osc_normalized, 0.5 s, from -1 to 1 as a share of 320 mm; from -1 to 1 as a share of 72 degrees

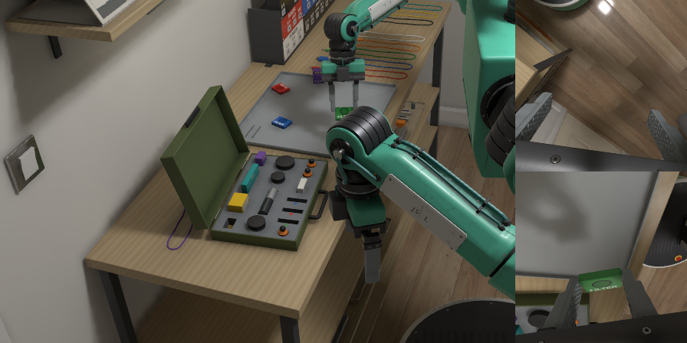R 426 -315 112, -2 27 -96, -100 -7 0, 47. L 342 490 344, -1 0 -100, -30 96 0, 110. Base. Camera 295 1333 1118, 19 -79 -59, -98 -16 -10

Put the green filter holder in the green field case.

[0.057, 0.210, 0.002, -0.164, -0.066, 0.451, 0.33, 0.000, 0.002, -0.001, 0.000, 0.000, 0.000, -1.00, 0.000, 0.000, 0.000]
